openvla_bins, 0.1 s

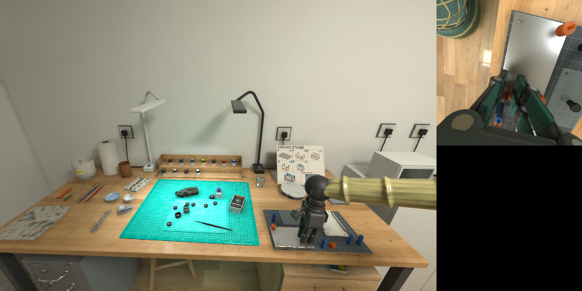R 347 361 670, 0 93 37, 12 -36 92, 16. Base. Camera 646, 0 -93 -38

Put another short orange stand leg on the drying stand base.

130 129 128 128 128 128 1 128 128 128
